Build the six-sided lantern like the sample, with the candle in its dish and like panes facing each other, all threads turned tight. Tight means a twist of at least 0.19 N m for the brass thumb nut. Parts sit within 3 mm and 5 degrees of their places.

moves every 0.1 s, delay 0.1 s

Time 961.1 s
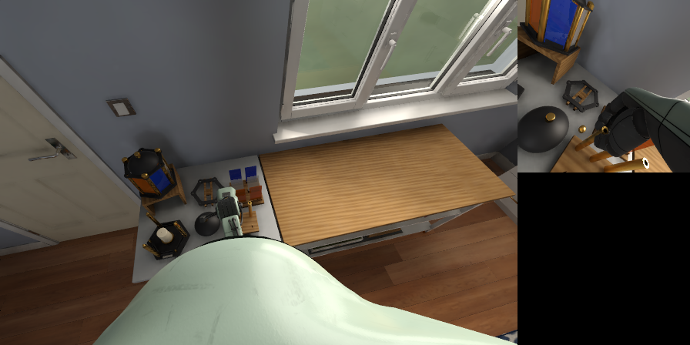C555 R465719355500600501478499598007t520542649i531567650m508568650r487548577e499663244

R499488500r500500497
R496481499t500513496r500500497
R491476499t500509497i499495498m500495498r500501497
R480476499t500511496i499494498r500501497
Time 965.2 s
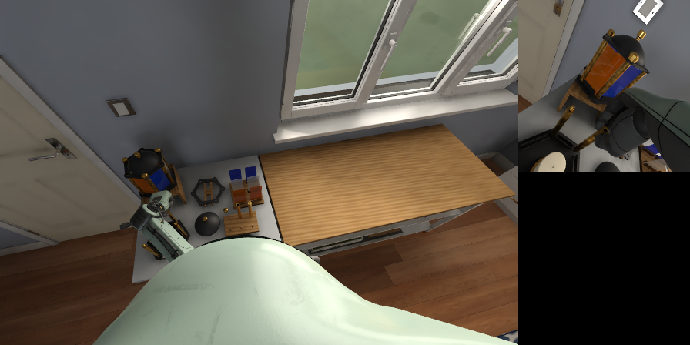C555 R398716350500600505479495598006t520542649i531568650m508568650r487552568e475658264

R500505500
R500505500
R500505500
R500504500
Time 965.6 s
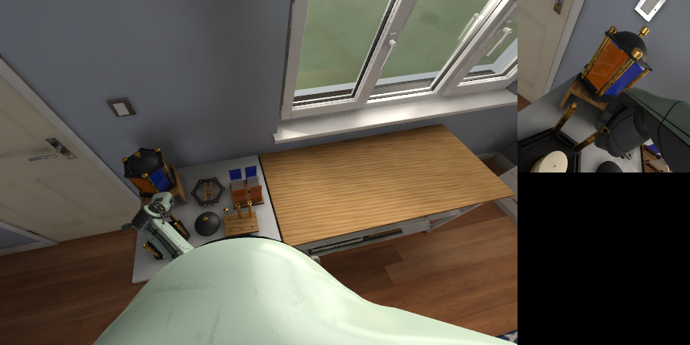C555 R398718350500600505479495598006t520542649i531568650m508568650r487552568e475658264

R500504500
R500503500
hold
hold
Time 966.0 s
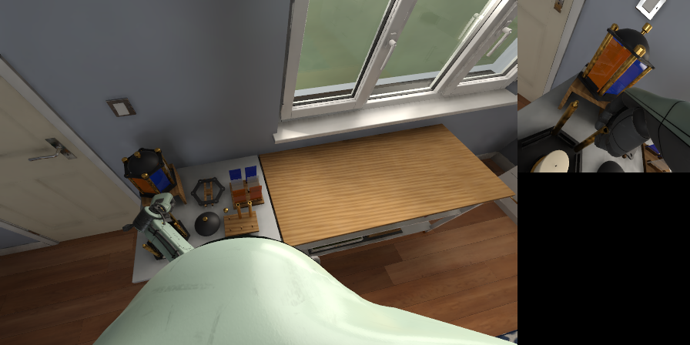C555 R398720350500600505479495598006t520542649i531568650m508568650r487552568e475658264

Rt500507498i499496499m500496498
Rt500501500i500499500m500499500
Rt500499500i500501500m500501500
hold
Rt500499500i500501500m500501500
Ri500501500m500501500
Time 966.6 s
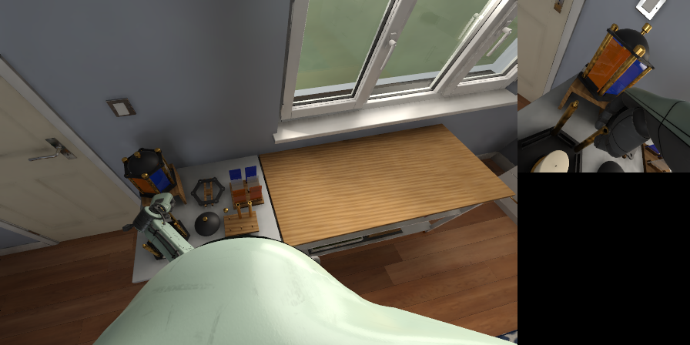C555 R398720350500600505479495598010t519540649i531569650m508569650r487552568e475658264

Rt500496500i500505500m500505500
Rt500492499i500511499m500510499r500498505
Rt500491499i499511499m500512499r500499506
Rt500494500m500507500r500499506
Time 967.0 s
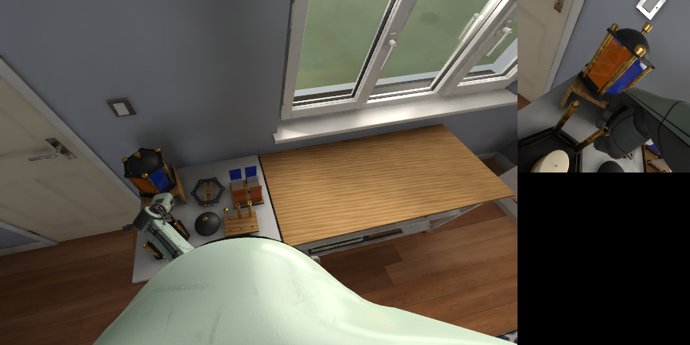C555 R398720350500600505479495598018t519537649i531574650m508574650r487551569e475658264

Rt500498500i500502500r500499506
Rr500498505
R500498500r500498504
R500493500r500499503
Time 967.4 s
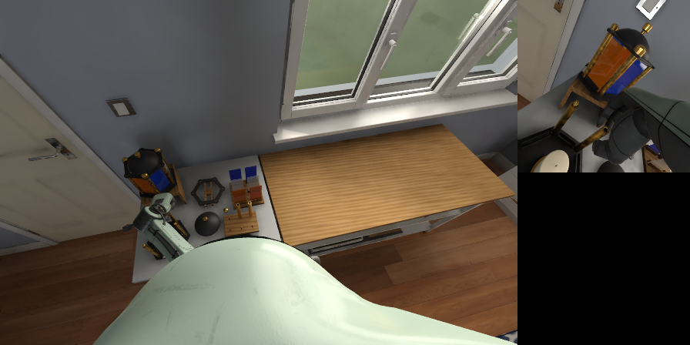C555 R398720350500600505479495598031t519531648i531581650m508581650r487549577e475658264

R502487500
R505480500
R511476501
R521476503499500500500
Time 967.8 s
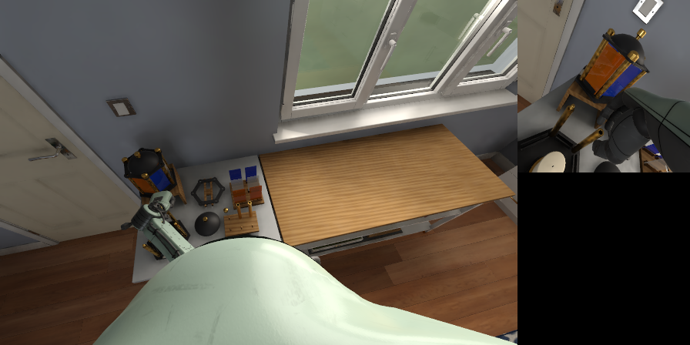C555 R399714350500600505479495598030t519531648i531580650m508581650r487548580e476658263

R532477503
R540479504
R545483505
R547490505499500499500
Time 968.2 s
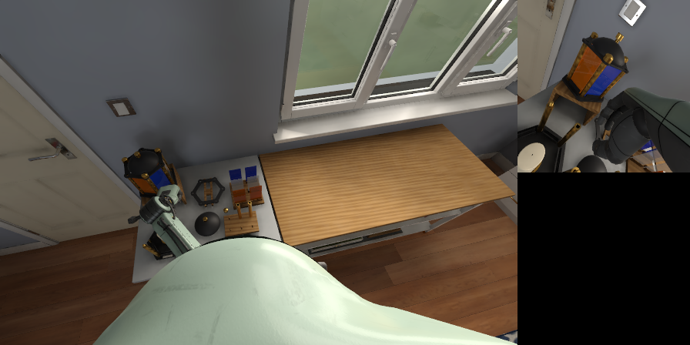C555 R412704352500600504479496598030t519531648i531580650m508581650r487548580e483660260

R549496505
R549499505499500500500
R549501505499500500500
R549502505
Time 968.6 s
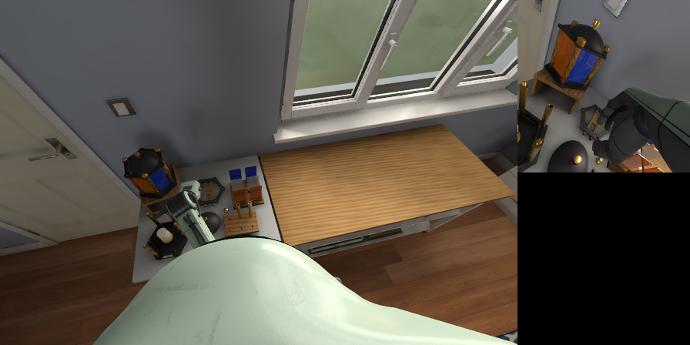C555 R433701354499600503478497598030t519531648i531580650m508581650r487548580e492662254

R549502505499501499500
R549503505
R549503505
R548503505
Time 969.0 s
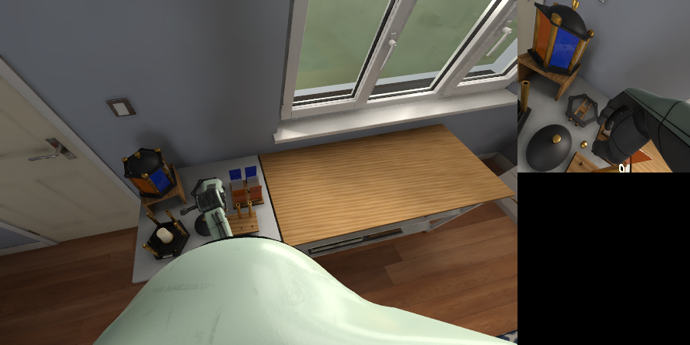C555 R455702356499600501479498598030t519531648i531580650m508581650r487548580e498663248

R544504505499500499500
R535505504
R525507503
R514512501
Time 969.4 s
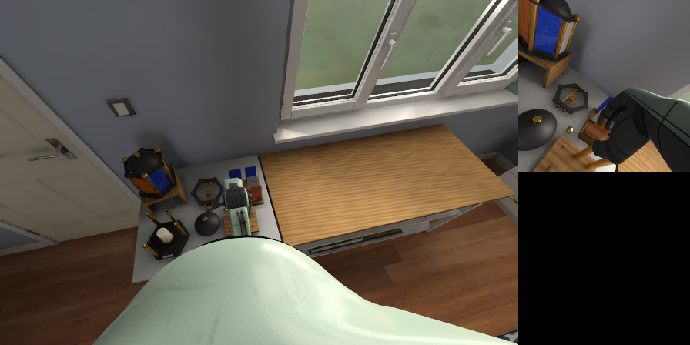C555 R475704357500600501478499598030t519531648i531580650m508581650r487548580e499663245

R506514500
R502511500500500500500
R500506500
hold
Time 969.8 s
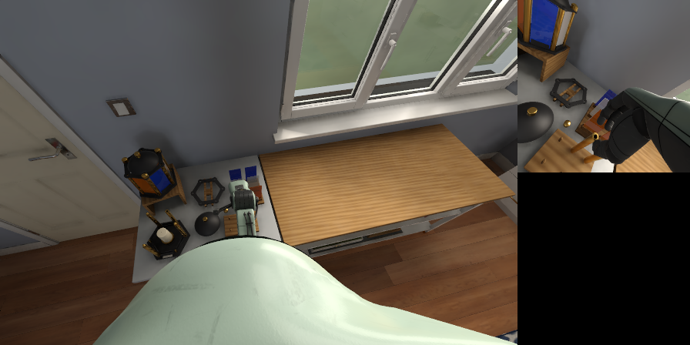C555 R478709358500600500478500598030t519531648i531580650m508581650r487548580e499663244

hold
hold
R500505500
R500510500
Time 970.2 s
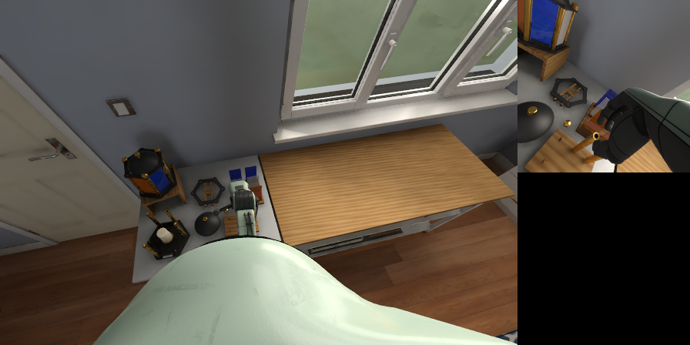C555 R478710358500600501478499598030t519531648i531580650m508581650r487548580e499663244

R500515500
R500518500
R500516499
R500510499
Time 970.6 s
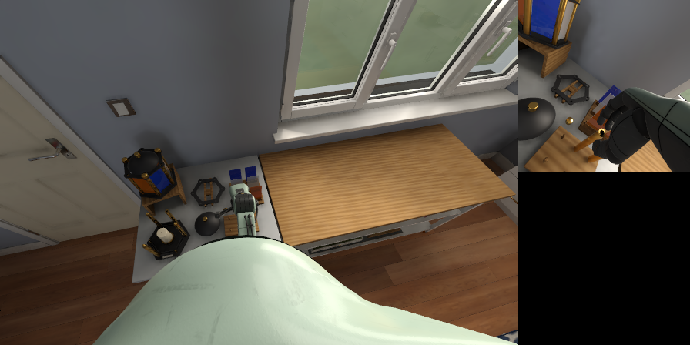C555 R478717358500600500478500598030t519531648i531580650m508581650r487548580e499663244

R500504500
R500501500
hold
Rt500502501i500498501m500496500
Rt500504501i500496501m500495500
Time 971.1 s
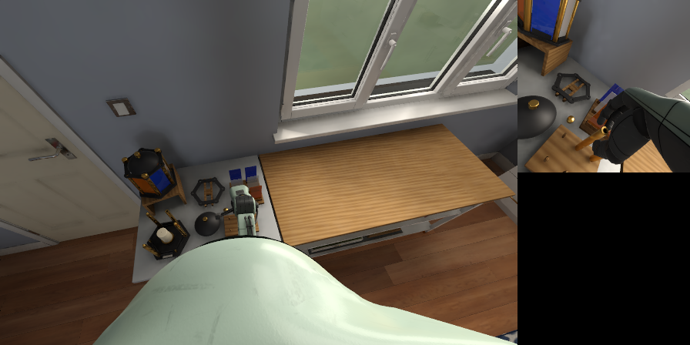C555 R478719358500600500478500598030t519531648i531580650m508581650r487548580e499663243

Rt500504500i500495500m500495500
Rt500506500i500493500m500495500
Rt500506500i500493500m500495500
Rt500505500i500494500m500495500
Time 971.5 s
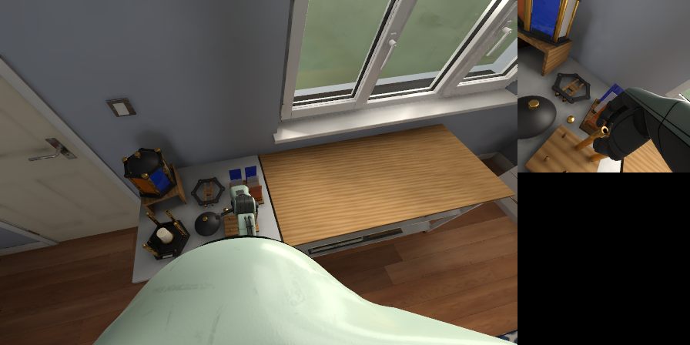C555 R478719358500600500478500598018t519537649i531574650m508574650r487548580e499663243

Rt500505500i499493500m500495500
Rt500505500i500493500m500495500
Rt500501500i500498500m500495500
Rt500505499i499497499m500498499
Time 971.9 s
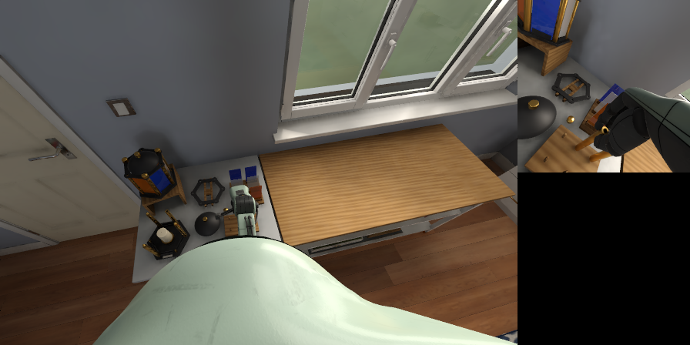C555 R478718358500600500478499598009t519540650i531567651m508569651r487548580e499663243

Rt501510496i498495497m500497497r500500497
Rt501513496m500497497r500500496
R500497500
R500491500t501510497i499494498r500500496
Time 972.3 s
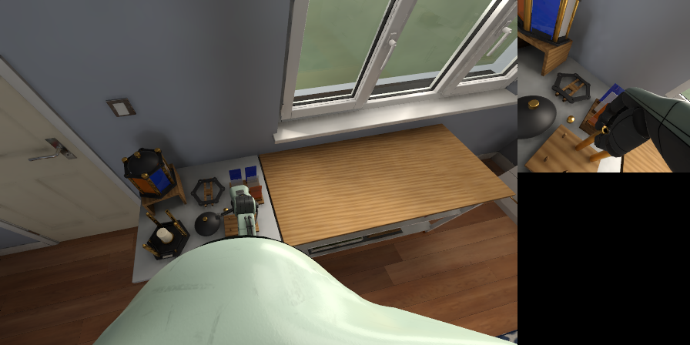C555 R478719358500600500478500598007t520542649i531568650m508569649r487548577e499663243

R498484499
R495478497r500500497
R488475492m500495498r500501497
R478475486t501511497i498493498r500501497
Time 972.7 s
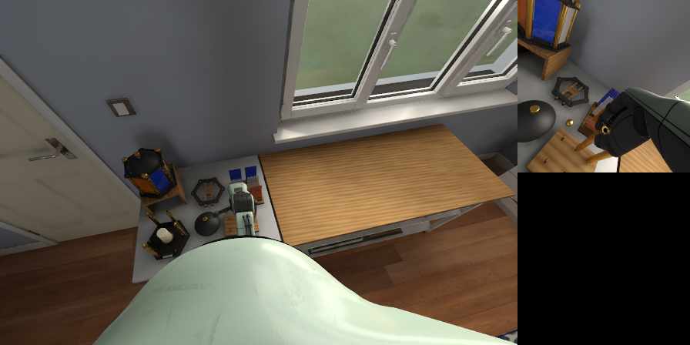C555 R477711357500600501479499598007t520542649i531568650m508569649r487548573e499663243

R469476481t501513496i498492497m500494497r500501497
R464475477r500501497
R461474475t501514496
R461473475m499494498r500501498
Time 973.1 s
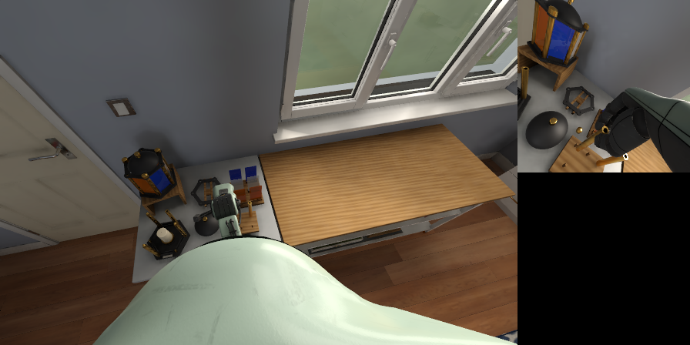C555 R463700348500600501479499598007t520542649i531567650m508569649r487550569e500663240

R461473475
R460474476r499502499
R458476476
R456479477
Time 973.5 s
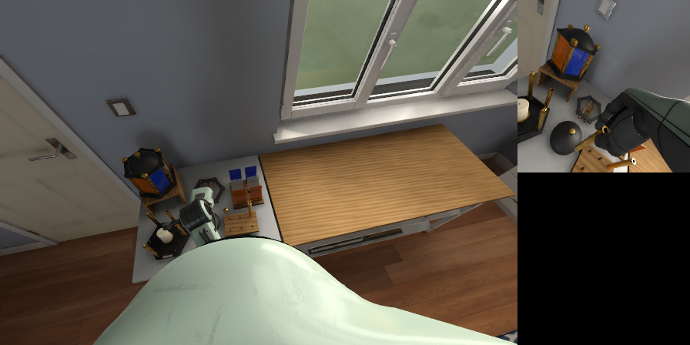C555 R445688337500600501479499598006t519543649i531567650m508569650r486551568e501663241

R454483478
R452486480
R450491482
R449496484
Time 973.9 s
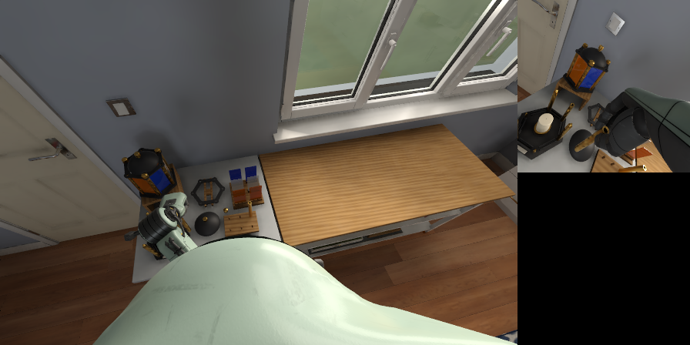C555 R425681327500600501479499598006t519543649i531567650m508569650r486552567e495663247

R449500486
R449505489
R449512493
R451518498
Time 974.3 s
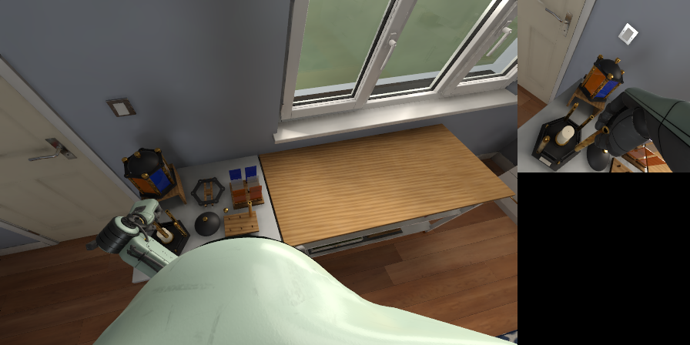C555 R402683322501600501479499598006t519543649i531567650m508569650r486552567e483661254

R454525504
R458530509
R463532510
R467531511
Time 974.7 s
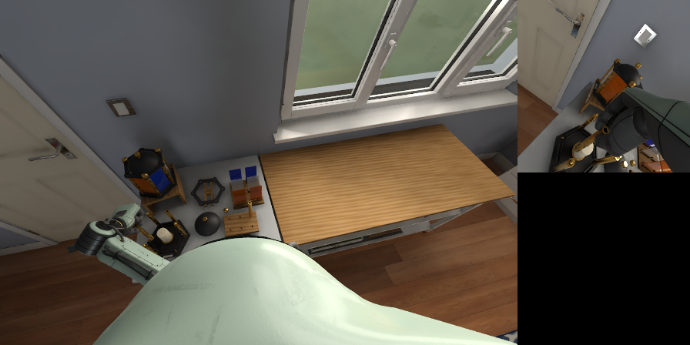C555 R382694324501600500479500598006t519543649i531567650m508569650r486552567e469657258

R474527509
R484521506
R492515504
R497510503
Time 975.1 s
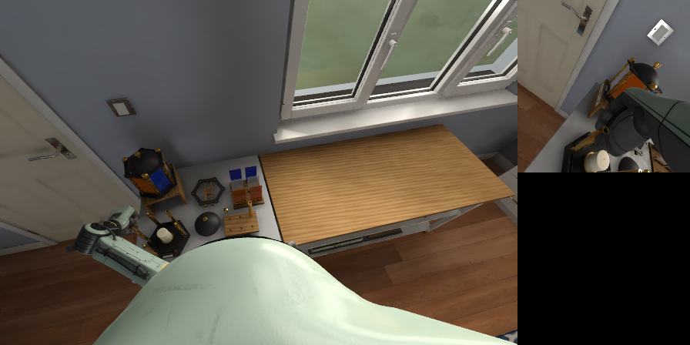C555 R372706327501600500479500598006t519543649i531567650m508569650r486552567e460653262

R500509501
R500509500
R500507500
R500504501
